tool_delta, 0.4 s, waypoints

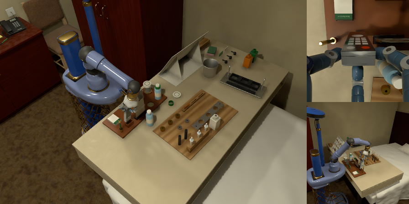R -211 1268 1089, -21 96 20, 93 14 33, 33, tips 0 -32 146, 28 17 147, -8 4 144. Base. Camera 2332, -4 74 67, 100 5 0

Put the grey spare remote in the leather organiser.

R494501499501504500485t500504499i496495499m500501501 B500501501
